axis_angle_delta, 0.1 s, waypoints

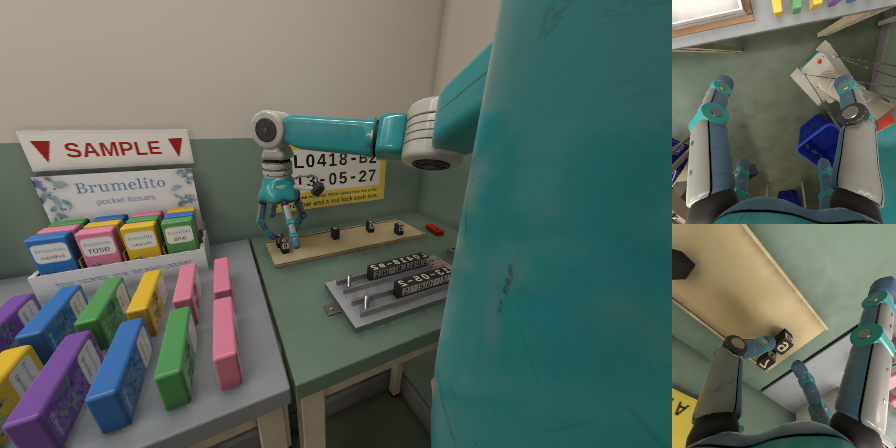R 485 -465 57, 0 1 -100, 55 84 1, 30, tips 0 -22 123, 96 0 109, 0 21 123, -96 0 108. L 378 179 345, 0 0 -100, 0 -100 0, 126, tips 0 73 123, 73 0 123, 0 -73 123, -73 0 123. Base. Head -60 22. Camera 123 -80 284, 47 -80 -37, -86 -50 0

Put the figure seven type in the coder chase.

right position: 0.1 -0.2 -1.2; rotation: -0.70 0.39 -0.59 0.5; gripper: 2.9; thumb: 0.0 0.1 0.0; index: 0.0 0.0 0.0; middle: 0.0 -0.1 0.0; ring: 0.0 0.0 0.0
left position: 0.0 0.0 0.0; rotation: 0.06 -0.99 0.13 0.1
base: 0.0 0.0 0.0
head: 0.7 0.4
